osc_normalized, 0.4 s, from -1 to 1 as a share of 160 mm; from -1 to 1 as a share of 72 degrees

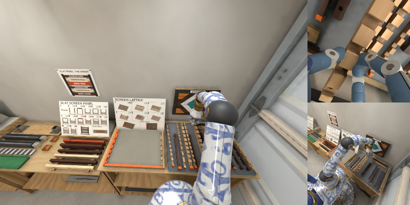R 588 -133 136, 1 0 -100, -1 100 0, 10, tips 0 -28 146, 5 2 147, -5 2 147. Base. Camera 27 154 748, 80 3 -60, 4 -100 0

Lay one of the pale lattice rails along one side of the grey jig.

[-0.177, 0.259, 0.003, 0.007, 0.011, -0.159, 0.61, 0.000, 0.000, 0.000, 0.000, 0.000, 0.000, 0.000, 0.000, 0.000, 0.000, 0.000, 0.000]
